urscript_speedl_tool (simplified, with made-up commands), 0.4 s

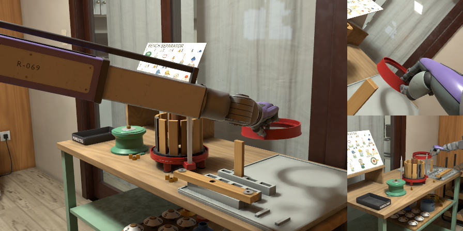R 256 276 1121, 33 81 48, 44 -59 68, 2, tips 12 39 122, 23 56 121, 5 55 123, -8 29 63, -17 31 57. Base. Camera 456, 0 20 98, 100 2 0

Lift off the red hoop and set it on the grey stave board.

speedl(in_tool([-0.147, -0.096, 0.154, 0.01, -0.09, 0.15]), a=5)
rq_move(255)
set_thumb([0.000, 0.000, 0.000])
set_index([0.000, 0.000, 0.000])
set_middle([0.000, -0.001, -0.003])
set_ring([0.000, 0.000, 0.000])
set_little([0.000, 0.000, 0.000])
set_base([0.000, 0.000, 0.000])
